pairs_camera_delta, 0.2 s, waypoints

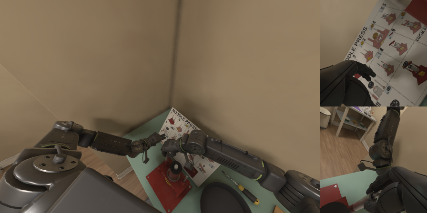R 39 243 535, -3 73 68, -93 -27 25, 11, tips 13 27 104, 20 49 106, 5 51 105, -9 36 47, -18 35 43. L -5 225 704, 22 31 93, -81 59 0, 69, tips 13 2 105, 20 -80 106, 5 -80 105, -8 -34 55, -18 -33 50. Base. Camera 800, 0 -71 -70

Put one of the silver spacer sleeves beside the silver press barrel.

R: position x=+0 y=+0 z=+0 grip=+5 thumb thumb_x=+0 thumb_y=-2 thumb_z=+0 index index_x=-1 index_y=+3 index_z=+0 middle middle_x=+1 middle_y=+2 middle_z=+0 ring ring_x=+0 ring_y=-1 ring_z=+0 little little_x=+0 little_y=+0 little_z=+0 | L: position x=+0 y=+0 z=+0 grip=+1 thumb thumb_x=+0 thumb_y=+0 thumb_z=+0 index index_x=+0 index_y=+0 index_z=+0 middle middle_x=+0 middle_y=-1 middle_z=+0 ring ring_x=+0 ring_y=+0 ring_z=+0 little little_x=+0 little_y=+0 little_z=-1 | base forward=+0 left=+0 turn_left=+0.0
